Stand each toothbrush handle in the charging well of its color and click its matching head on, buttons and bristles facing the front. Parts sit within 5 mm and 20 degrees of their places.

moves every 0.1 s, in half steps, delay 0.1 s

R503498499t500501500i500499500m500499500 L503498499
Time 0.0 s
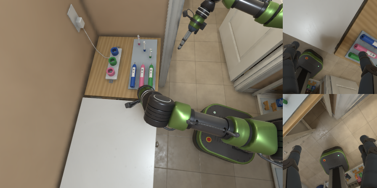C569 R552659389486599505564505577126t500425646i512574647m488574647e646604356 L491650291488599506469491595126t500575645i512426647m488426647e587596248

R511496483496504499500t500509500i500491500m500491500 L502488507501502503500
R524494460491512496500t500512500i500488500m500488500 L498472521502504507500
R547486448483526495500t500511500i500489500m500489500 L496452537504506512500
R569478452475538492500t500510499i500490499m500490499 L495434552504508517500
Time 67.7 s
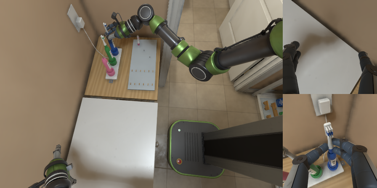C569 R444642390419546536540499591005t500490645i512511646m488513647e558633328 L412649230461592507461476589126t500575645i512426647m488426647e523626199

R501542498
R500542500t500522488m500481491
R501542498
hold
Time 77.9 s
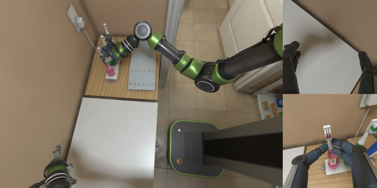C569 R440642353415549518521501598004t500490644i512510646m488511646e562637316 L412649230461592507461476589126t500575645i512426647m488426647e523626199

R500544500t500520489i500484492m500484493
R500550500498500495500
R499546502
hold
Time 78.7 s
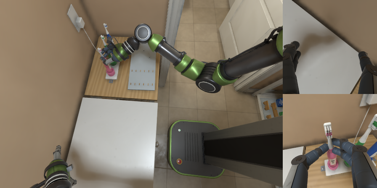C569 R441643353414548519521500598004t500490643i512510646m488511645e563637316 L412649229461592507461476589126t500575645i512426647m488426647e523625199

Rt500499500i500501500m500501500
Rt500498500i500502500m500502500
Rt500497500i500503500m500503500
Rt500496500i500504500m500504500
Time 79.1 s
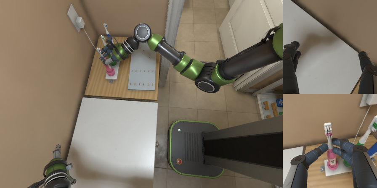C569 R440643353414548519521500598008t500488644i512512647m488513646e563638316 L411649230461592507461476589126t500575645i512426647m488426647e523626199

Rt500492501i500508500m500508501
Rm500506501
hold
R503496499t500497501
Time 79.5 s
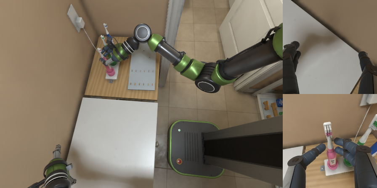C569 R440644353414548519521500598021t500481645i512519647m488519646e563638316 L411649230461592507461476589126t500575645i512426647m488426647e523626199

R507494498
R529482492
R556470488
R585458482
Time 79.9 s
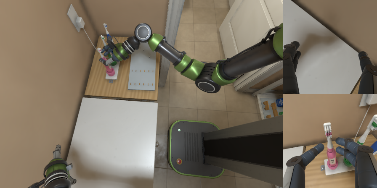C569 R442643353414548519521500598025t500478645i512521647m488520646e564638315 L411649230461592507461476589126t500575645i512426647m488426647e523626199

R601450478t500496500i500504500m500505500
R608450476t500487500i500512500m500513500
R606452477t500481500i500518500m500519500
R592458480
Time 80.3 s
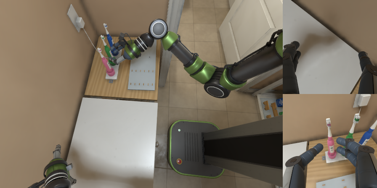C569 R458635349414548519521500598033t500474646i512525647m488524647e575640310 L412649230461592507461476589126t500575645i512426647m488426647e523626199

R575466485i500510500
R547480491
Rt500499500
hold
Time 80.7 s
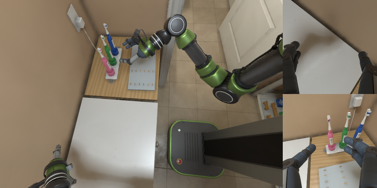C569 R471629346414548519521500598063t500459646i512539647m488539647e582641304 L412649230461592507461476589126t500575645i512426647m488426647e523626199

R503498499
hold
hold
hold
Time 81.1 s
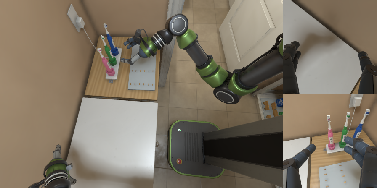C569 R472628346414548519521500598064t500459646i512540647m488540647e583641304 L411649230461592507461476589126t500575645i512426647m488426647e523626199

hold
hold
hold
hold
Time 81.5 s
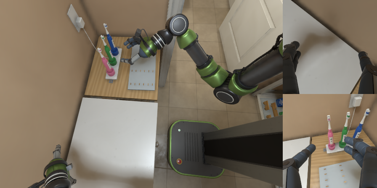C569 R472628346414548519521500598064t500459646i512540647m488540647e583641304 L412649230461592507461476589126t500575645i512426647m488426647e523626199

done
